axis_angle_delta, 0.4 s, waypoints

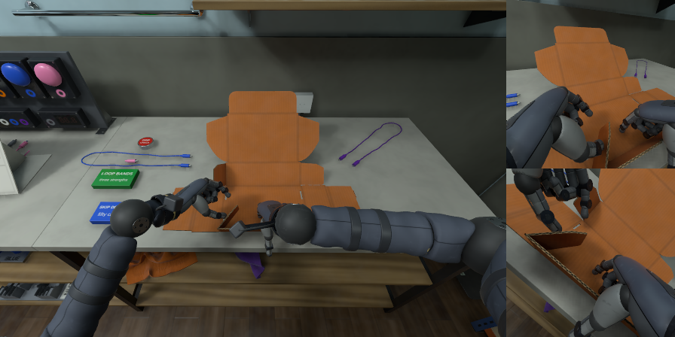R 434 39 16, -4 6 -100, 94 35 -2, 69, tips 15 -12 123, 15 101 125, 6 44 74, -10 40 66, -21 39 60. L 456 149 83, 19 -67 -72, -98 -6 -20, 27, tips 13 -18 124, 15 -76 125, 6 -44 74, -10 -40 66, -21 -39 60. Base. Head 10 45. Camera 129 15 563, 69 12 -71, 18 -98 0

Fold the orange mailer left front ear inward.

right position: -0.2 -0.3 -0.7; rotation: -0.46 0.88 -0.07 1.7; gripper: 5.4; thumb: 0.0 0.0 0.0; index: 0.1 -0.9 0.2; middle: 0.0 0.0 0.0; ring: 0.0 0.0 0.0; little: 0.0 0.0 0.0
left position: -2.8 -2.9 1.9; rotation: 0.25 0.74 -0.63 0.7; gripper: 2.6; thumb: 0.4 -0.2 -0.1; index: 0.0 0.0 0.0; middle: 0.0 0.0 0.1; ring: 0.0 0.0 0.1; little: 0.0 0.0 0.0
base: 0.0 0.0 0.0
